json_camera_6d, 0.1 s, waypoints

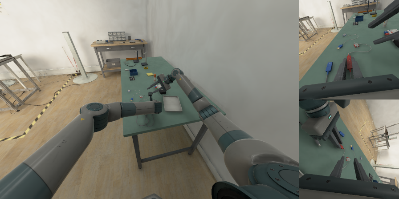R 5 -72 839, -74 41 53, -47 -88 2, 38. L -66 39 853, -42 -3 91, 87 -31 39, 19. Camera 585, 0 -78 -63
{"right": {"position": [0.005, -0.072, 0.839], "rotation": [-0.478, 0.240, -0.845, -0.474, -0.881, 0.018], "gripper": 0.038}, "left": {"position": [-0.066, 0.039, 0.853], "rotation": [-0.269, -0.950, -0.159, 0.868, -0.311, 0.388], "gripper": 0.019}}

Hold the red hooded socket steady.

{"right": {"position": [0.003, -0.070, 0.839], "rotation": [-0.484, 0.230, -0.844, -0.469, -0.883, 0.028], "gripper": 0.035}, "left": {"position": [-0.065, 0.031, 0.846], "rotation": [-0.270, -0.950, -0.160, 0.868, -0.312, 0.387], "gripper": 0.000}}
